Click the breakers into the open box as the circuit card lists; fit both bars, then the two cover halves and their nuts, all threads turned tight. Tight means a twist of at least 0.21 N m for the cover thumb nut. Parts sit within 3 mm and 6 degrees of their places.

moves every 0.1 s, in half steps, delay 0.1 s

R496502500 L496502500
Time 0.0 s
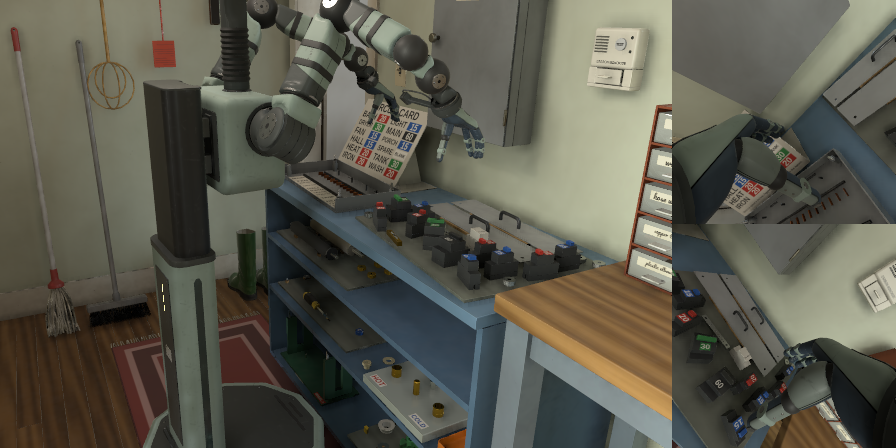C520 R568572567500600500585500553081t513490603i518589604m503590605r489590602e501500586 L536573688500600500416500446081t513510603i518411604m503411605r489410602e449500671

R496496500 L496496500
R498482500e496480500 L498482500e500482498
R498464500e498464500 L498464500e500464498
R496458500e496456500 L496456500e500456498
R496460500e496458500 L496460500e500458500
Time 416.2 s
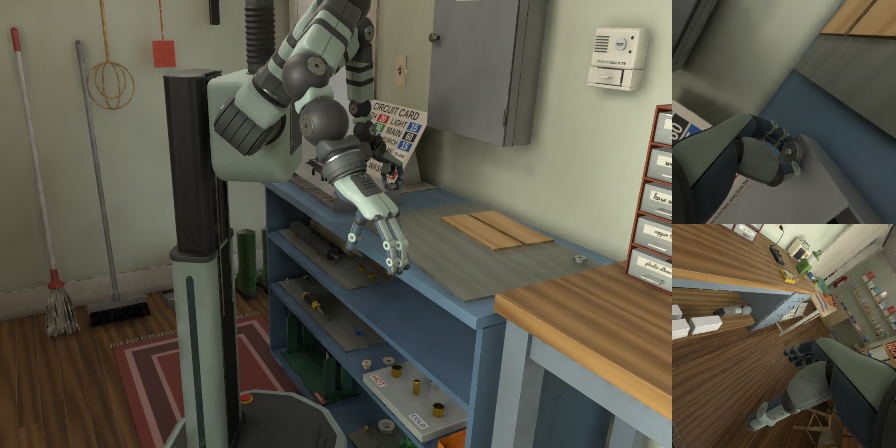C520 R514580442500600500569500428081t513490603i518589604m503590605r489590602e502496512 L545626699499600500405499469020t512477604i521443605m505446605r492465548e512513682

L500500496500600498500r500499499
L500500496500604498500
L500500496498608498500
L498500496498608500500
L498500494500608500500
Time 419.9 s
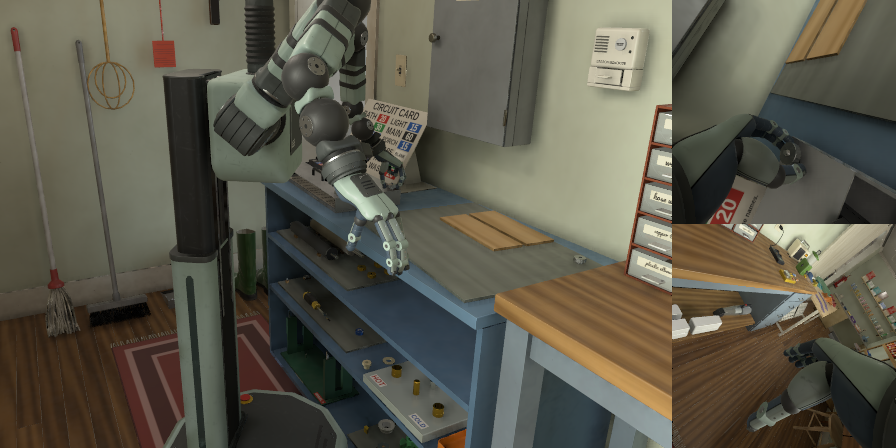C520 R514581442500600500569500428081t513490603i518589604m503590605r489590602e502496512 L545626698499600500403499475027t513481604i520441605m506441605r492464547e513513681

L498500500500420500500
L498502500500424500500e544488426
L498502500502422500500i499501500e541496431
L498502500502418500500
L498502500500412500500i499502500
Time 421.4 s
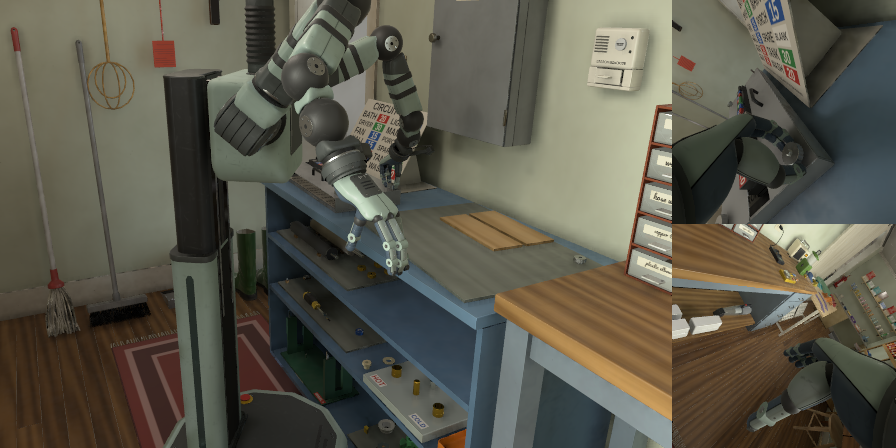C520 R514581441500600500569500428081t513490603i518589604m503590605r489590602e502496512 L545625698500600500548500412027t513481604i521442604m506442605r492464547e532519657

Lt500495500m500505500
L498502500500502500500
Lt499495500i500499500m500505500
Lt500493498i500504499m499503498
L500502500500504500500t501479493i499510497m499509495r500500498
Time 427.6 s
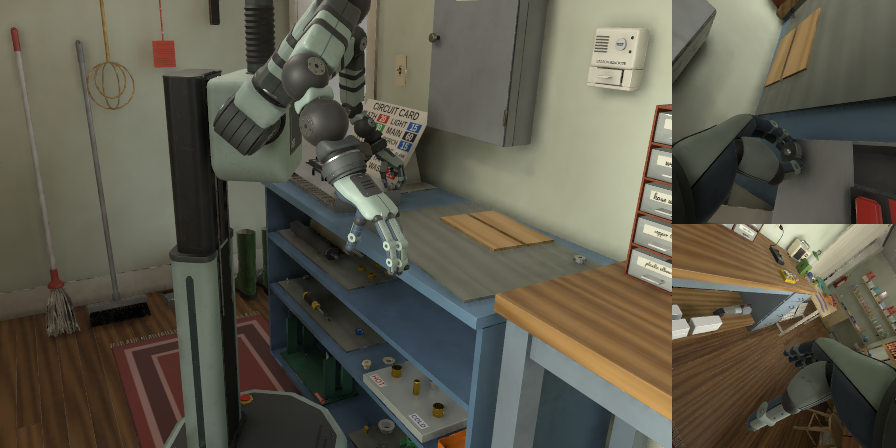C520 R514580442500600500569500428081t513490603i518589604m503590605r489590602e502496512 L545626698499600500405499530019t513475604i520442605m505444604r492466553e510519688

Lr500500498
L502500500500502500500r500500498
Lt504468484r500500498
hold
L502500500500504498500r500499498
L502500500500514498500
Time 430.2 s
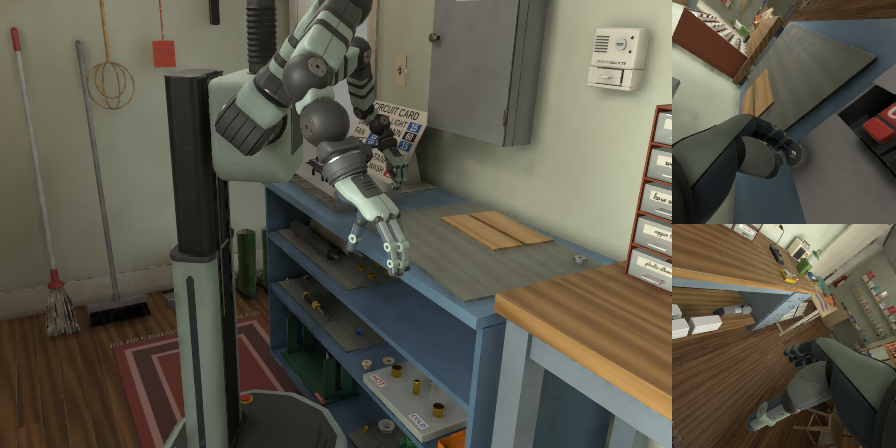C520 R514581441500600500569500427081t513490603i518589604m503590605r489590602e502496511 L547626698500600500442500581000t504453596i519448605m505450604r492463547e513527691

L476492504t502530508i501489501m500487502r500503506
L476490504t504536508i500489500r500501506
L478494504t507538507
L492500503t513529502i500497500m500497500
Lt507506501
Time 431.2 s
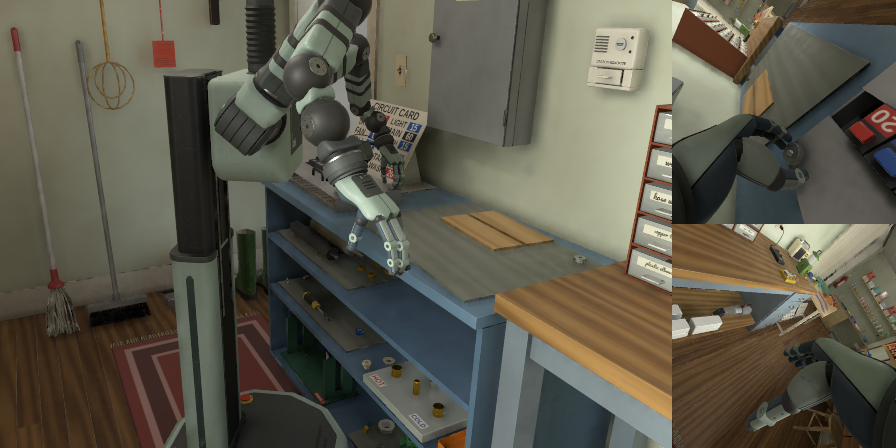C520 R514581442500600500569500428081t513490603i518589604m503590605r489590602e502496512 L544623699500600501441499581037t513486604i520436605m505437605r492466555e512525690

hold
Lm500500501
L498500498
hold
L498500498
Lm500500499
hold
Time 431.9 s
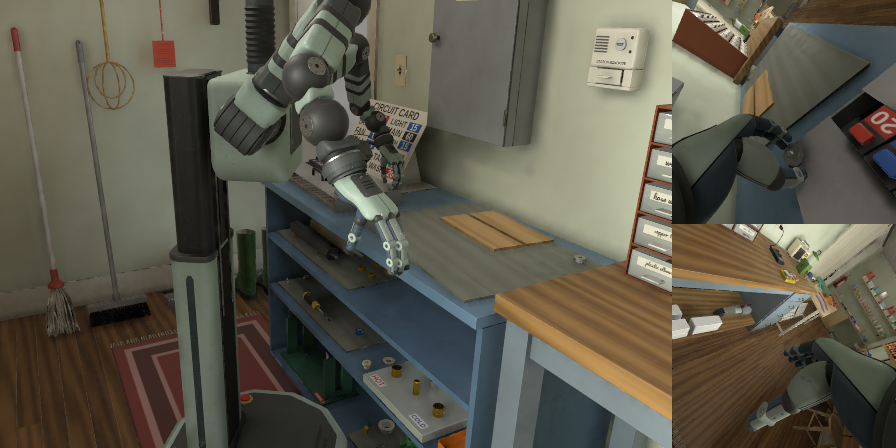C520 R514581442500600500569500428081t513490603i518589604m503590605r489590602e502496512 L544623699500600501441499581036t512485604i520436605m505437605r492466555e512524690

L500502498i500501500m500502499
L502506498t500496500i500505500m500504500
L504510498500494498500t501493500i500504500m500503500
L504512498500468498500t500500501i500501500m500500501
L504512496500438500500t500499500i500501500m500501500
L502506496500424500500t500492498i499506499m500505499
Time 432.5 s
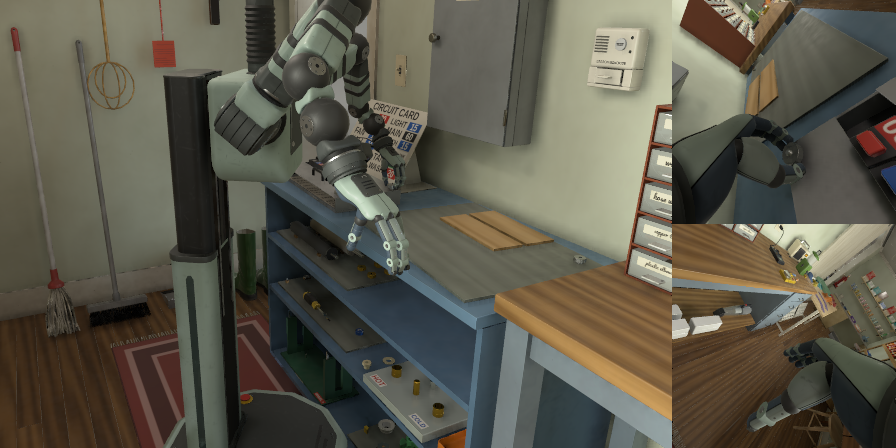C520 R514580442500600500569500428081t513490603i518589604m503590605r489590602e502496512 L545625698500600500428500570030t513482605i520439605m505439605r492466555e512524690

L500502498500422500500t500499500i500501500m500501500
L498500500500448500500
L500500498500480500500
L500502498
hold
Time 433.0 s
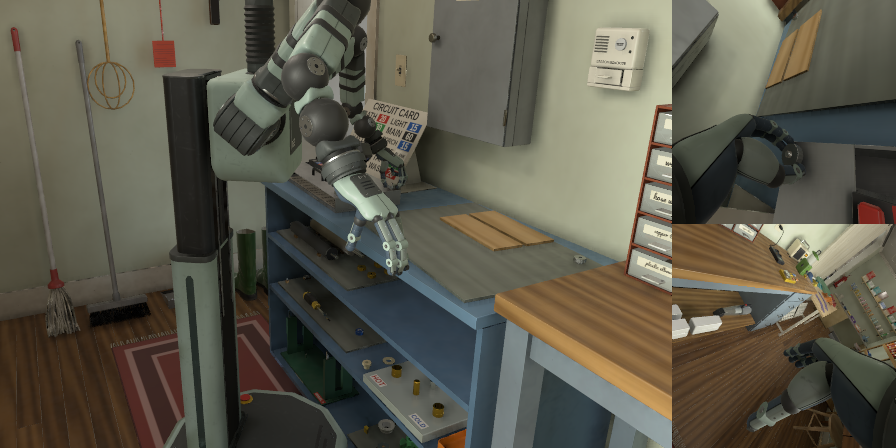C520 R514581442500600500569500428081t513490603i518589604m503590605r489590602e502496512 L546626698500600500405500530028t512481605i520440605m505440605r492466555e510519688

L498502500t500498500i500501500m500501500
Lt500495500i500505500m500505500
L496502500t500494500
Lt500499500i500505500m500505500
Lt500496499i500502499m500502499
Lt502482494i499509497m499508496r500500499
L498502500t504469488i498515495m499514494r500500497
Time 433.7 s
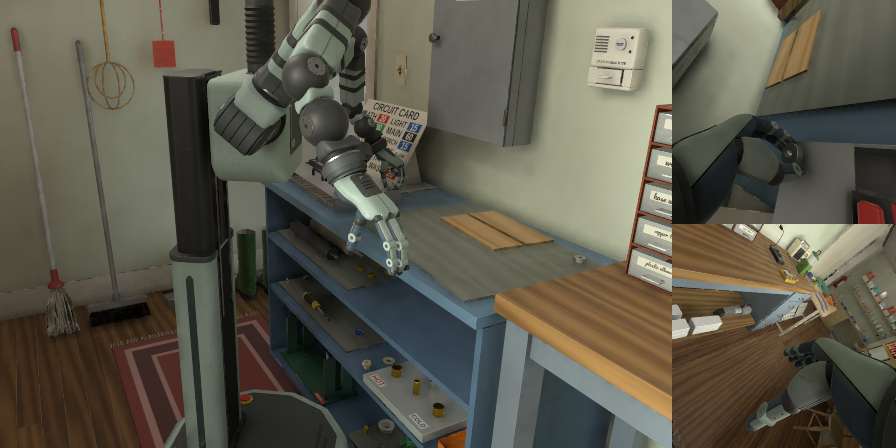C520 R514581442500600500569500428081t513490603i518589604m503590605r489590602e502496512 L546626698500600500405500530022t512479605i520444605m505445605r492466555e510519688

Lt505464483i497518493m499516492
hold
Lt505466484i497518494m500516493r500500498
L500500500500502500500i497519493r500500498
Lr500500498
hold
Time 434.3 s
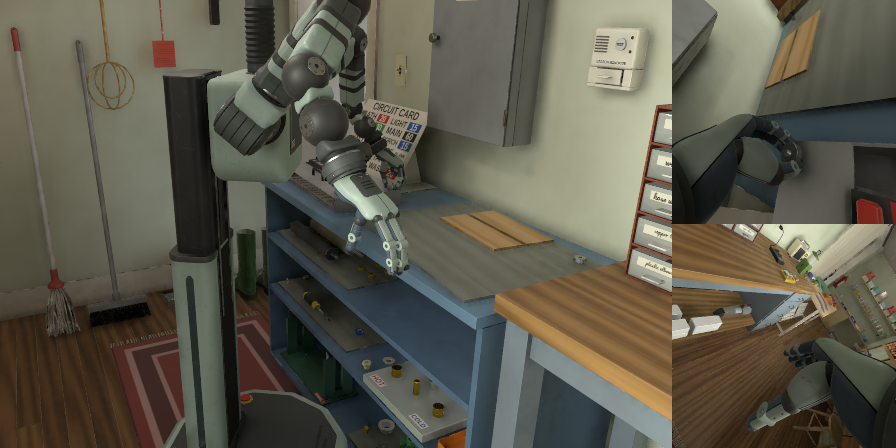C520 R514581442500600500569500428081t513490603i518589604m503590605r489590602e502496512 L545626698500600500405500531019t512477604i521445605m505445605r492466551e510519688

Lr500500498
hold
L500502500500510500500
L500502500500522500500r500499498
L498500500500530498500
L498500498500532498500
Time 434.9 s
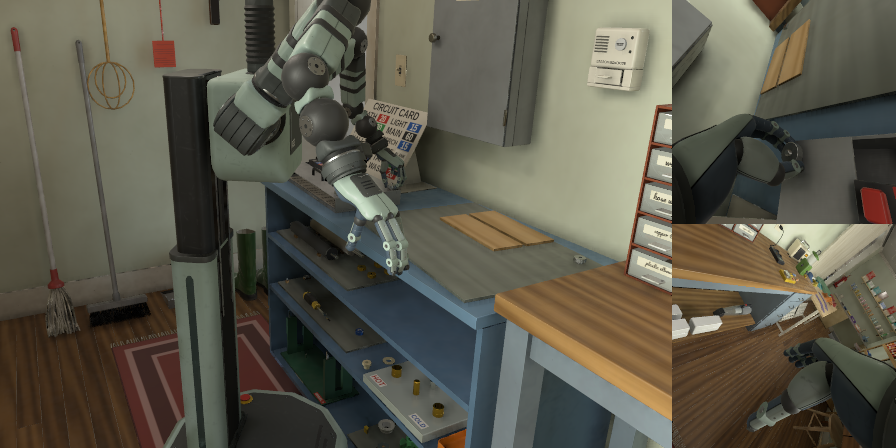C520 R514581442500600500569500428081t513490603i518589604m503590605r489590602e502496512 L546626698500600500409500542019t514477604i521445605m505446605r492466548e510520689

L498502498500532500500
L498500498500532500500t501466483r500499499
L498500496500534500500
L496500496500534500500t497466484m499513494
L496500496500532500500
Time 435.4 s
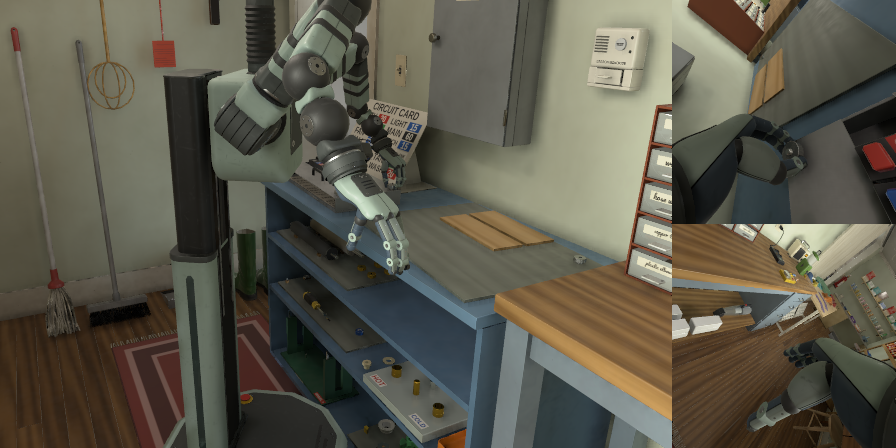C520 R514580442500600500569500428081t513490603i518589604m503590605r489590602e502496512 L546626699500600500428500570018t520476604i520444605m504448604r492464547e512524690

L496500496500532500500
L496500496500526500500t493467484i497520492r500499500
L496500496500518500500
L496500496500514500500t490468484i498521492
L498500496500512500500
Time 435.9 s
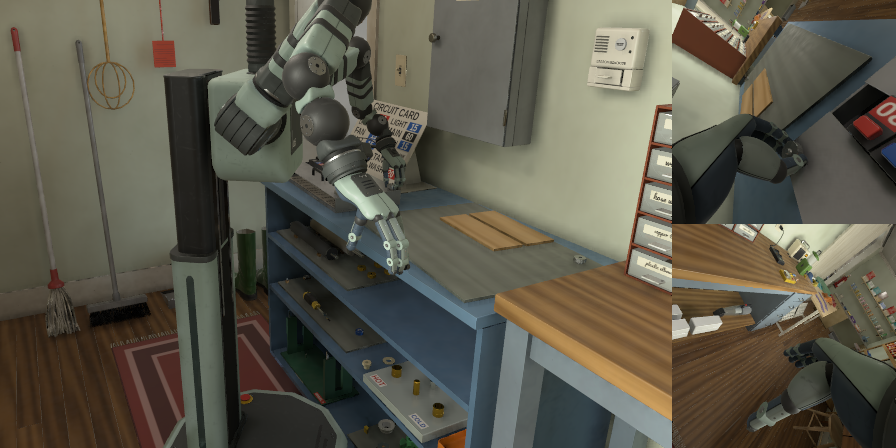C520 R514580442500600500569500428081t513490603i518589604m503590605r489590602e502496511 L546626699500600500444500583016t522475604i518443605m503449604r492463546e513527691

L498500498500500500500t488468484i499522492
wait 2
Lt487468484m502512494
hold
Lt490470485i498519493m502511494
Lt495487496i499509498m501505498
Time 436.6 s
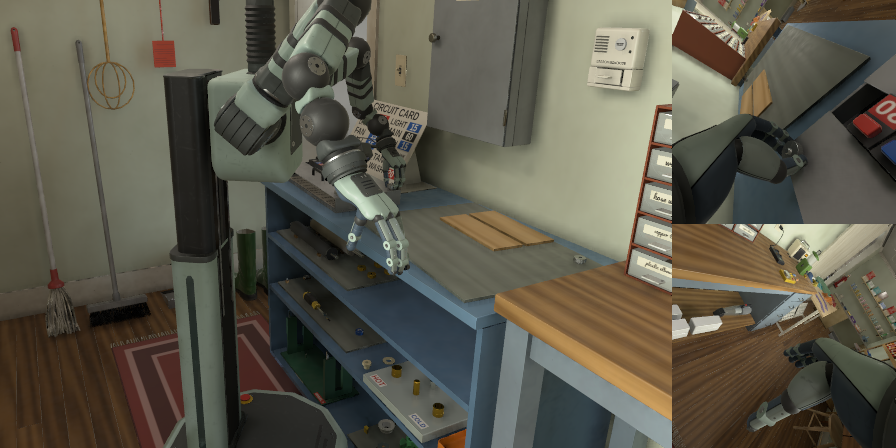C520 R514580442500600500569500428081t513490603i518589604m503590605r489590602e502496511 L546626699500600500443500582017t522475604i520443606m504448604r492463546e513527691

Lt499500500i499500500m499500500
Lt499500500i500499500
Lt499501500m499499500
Li500499500m500499500
Lt498501500i500499500m500498500
Lt497506500i500495500m500493500r500501501
Lt493511500i500492500m501488500r500502505
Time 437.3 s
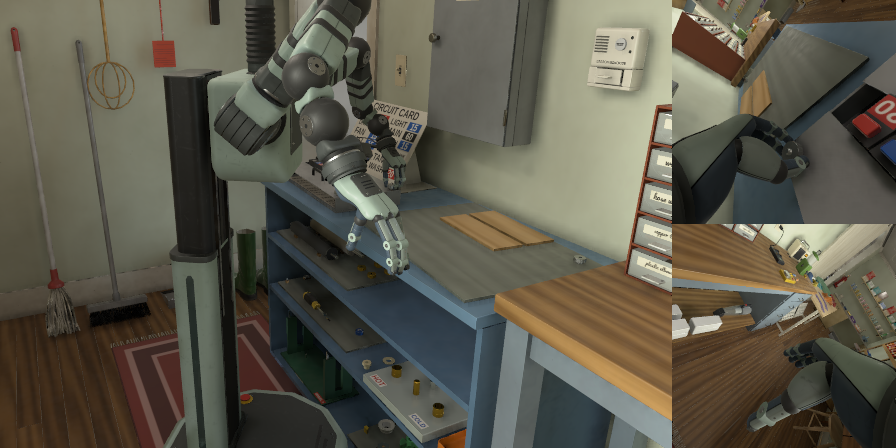C520 R514580442500600500569500428081t513490603i518589604m503590605r489590602e502496512 L546626698500600500444500583022t522478604i519440606m502446605r492463546e513527691

Lt492511500i500492500m501485500r500502506
Lt494507500i500496499m503491500r500502506
Lt497502500m502497500r500501504
Li500501499r500500503
Lt499500500i500501500r500500502
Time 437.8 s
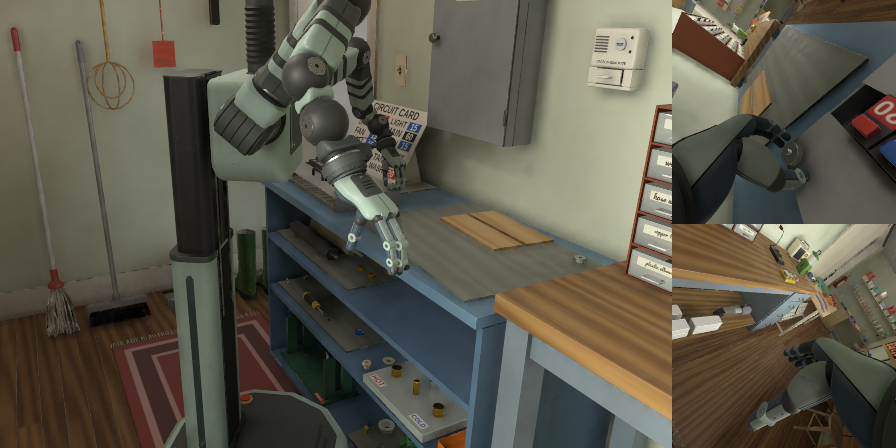C520 R514581442500600500569500428081t513490603i518589604m503590605r489590602e502496512 L546626698500600500444500583043t514488604i519433605m505433605r492466554e513527691

Lt499500500
L498498498
L498492498
L498484498m501500500
L498478498
L498482500
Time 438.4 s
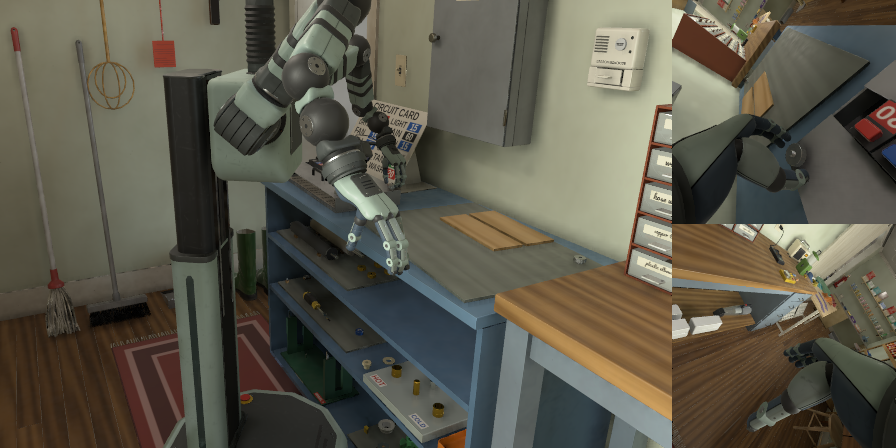C520 R514581442500600500569500428081t513490603i518589604m503590605r489590602e502496512 L545622698500600500444500583043t513488604i519434605m505433605r492466555e513525690

hold
hold
L511492487500492500500
L526482472500480500500
L546478448500464500500
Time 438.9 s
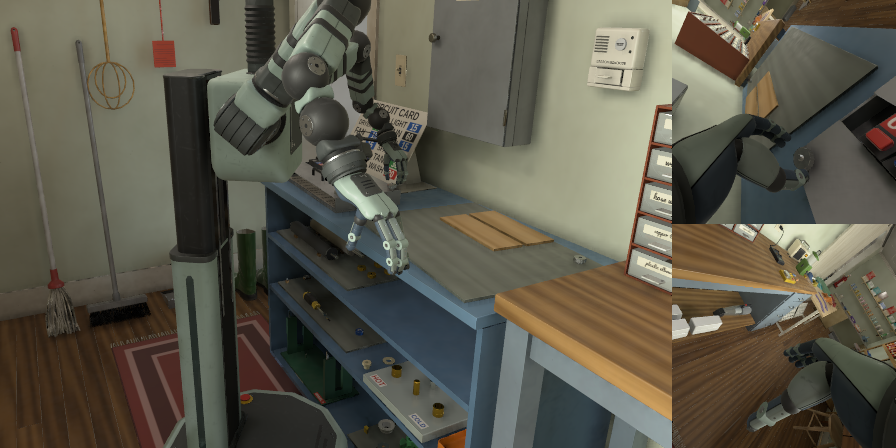C520 R514580442500600500569500428081t513490603i518589604m503590605r489590602e502496512 L548620697500600500440500580043t513488604i519434605m506433605r492466555e513523689

L563482429500452500500
L578486416500442500500
L583490411500436500500
L587490409500436498500
L582492413502438498500
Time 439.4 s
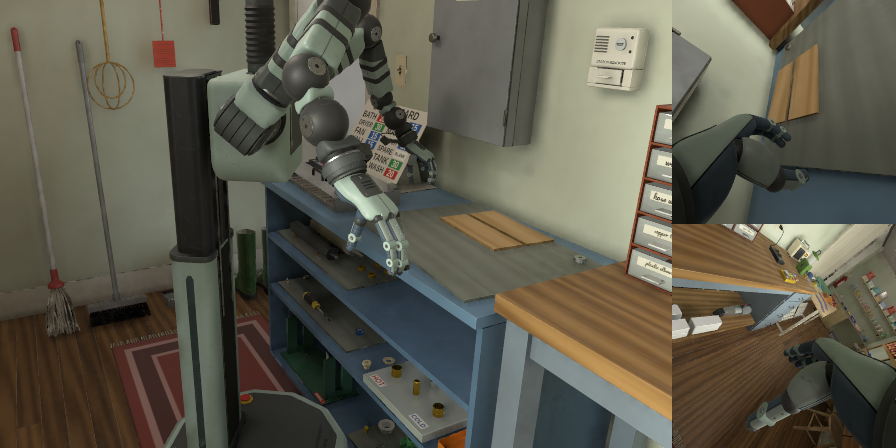C520 R514581442500600500569500428081t513490603i518589604m503590605r489590602e502496512 L568616676500600500408500540043t513488604i519434605m506433605r492466555e519512673

L570494426500446500500
L555496440500458498500
L539498459500470498500
L524500474500480500500
L511500487500488500500
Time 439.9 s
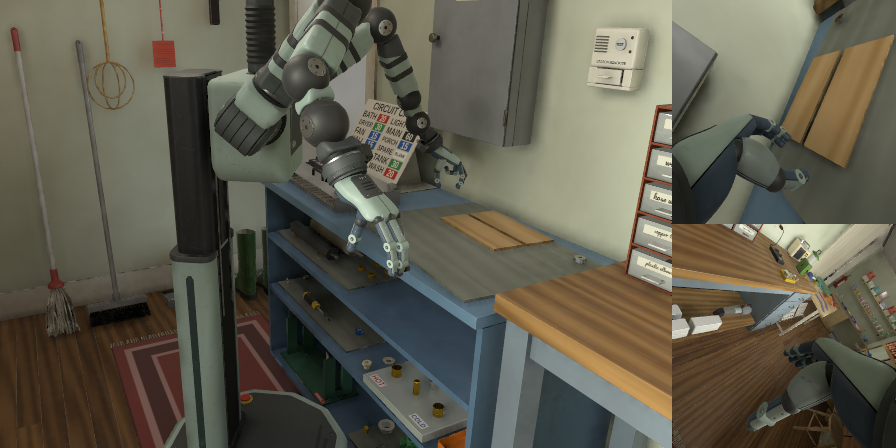C520 R514581441500600500569500428081t513490603i518589604m503590605r489590602e502496512 L585614659501600501400501499043t513488604i519434605m506433605r492466555e527508649

hold
hold
L498502502
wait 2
L498502502
L496502504
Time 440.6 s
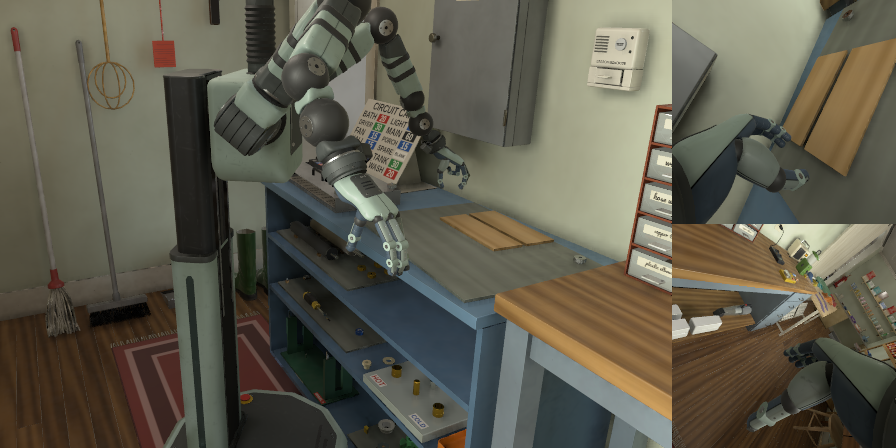C520 R514581441500600500569500428081t513490603i518589604m503590605r489590602e502496511 L585614658501600501400501497043t513488604i519434605m506433605r492466555e527508648

hold
hold
L498502500
hold
B503497496
B510489483
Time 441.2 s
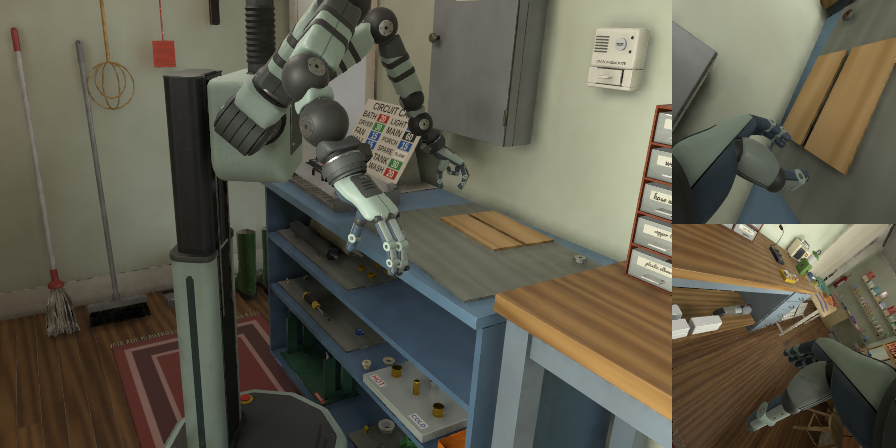C520 R514581441500600500569500428081t513490603i518589604m503590605r489590602e502496511 L585614659501600501400501497043t513488604i519434605m506433605r492466555e527508648

B519478465
B527468450
B532462441
B534460437
B533462440
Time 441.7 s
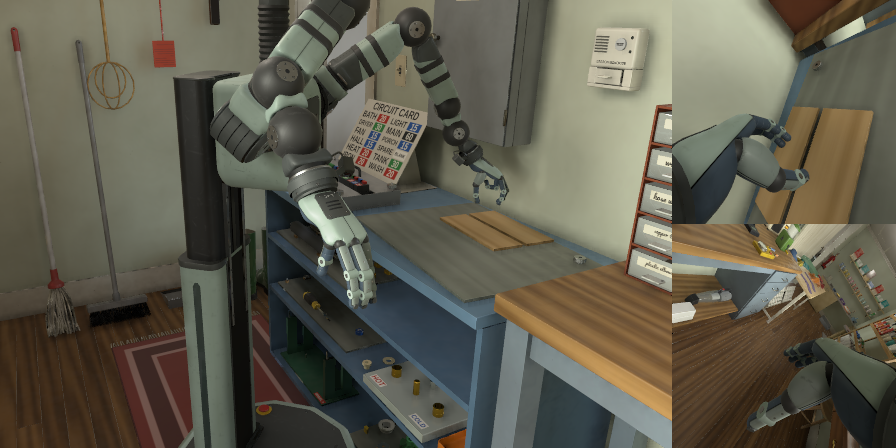C520 R500581414499600500556500417081t513490603i518589604m503590605r489590602e500497489 L606614617501600501401501514043t513488604i519434605m506433605r492466555e545508621

B527468451
B519477465
B509489482
hold
hold
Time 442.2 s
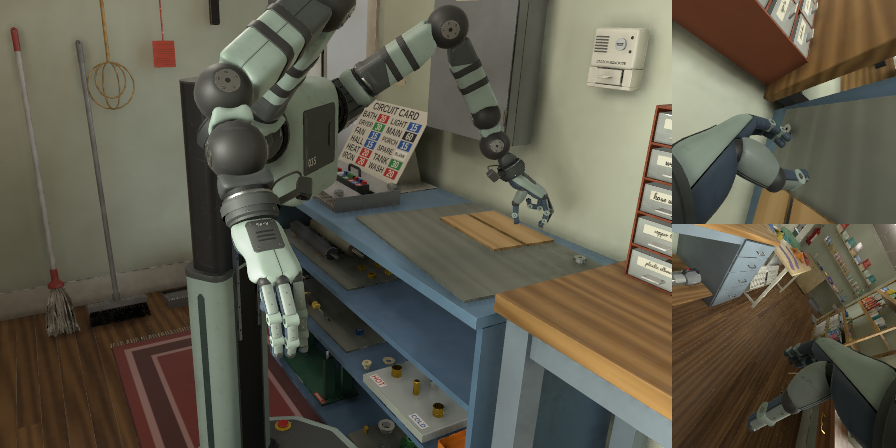C520 R484581394500600500544500410081t513490603i518589604m503590605r489590602e494496466 L617614580501600501404501527043t513488604i519434605m506433605r492466555e559507589

hold
hold
hold
hold
hold
